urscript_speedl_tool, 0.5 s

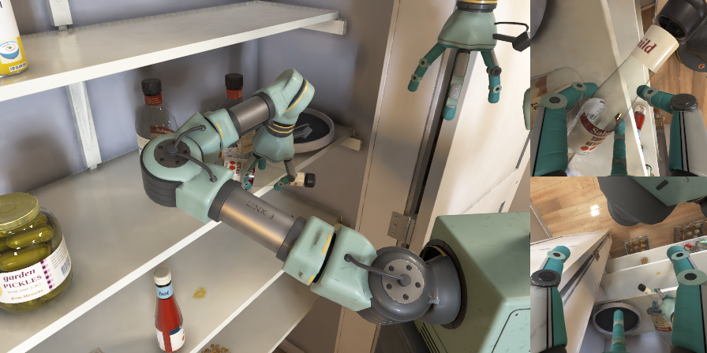R 344 247 708, 0 100 0, -99 0 -11, 142, tips 0 -82 147, 71 41 147, -71 41 147. L 6 486 806, -20 95 24, 89 28 -37, 65, tips 0 38 146, 37 -20 146, -37 -19 146. Camera 509, 1 51 86, 100 -2 0

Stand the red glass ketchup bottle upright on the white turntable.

speedl(in_tool([0.000, 0.000, 0.000, 0.00, 0.00, 0.00]), a=5) # right
rq_move(0) # right
set_thumb([0.000, 0.000, 0.000]) # right
set_index([0.000, 0.000, 0.000]) # right
set_middle([0.000, 0.000, 0.000]) # right
speedl(in_tool([0.000, 0.000, 0.000, 0.00, 0.00, 0.00]), a=5) # left
rq_move(182) # left
set_thumb([0.000, -0.018, -0.003]) # left
set_index([-0.019, 0.014, -0.007]) # left
set_middle([0.017, 0.005, -0.004]) # left
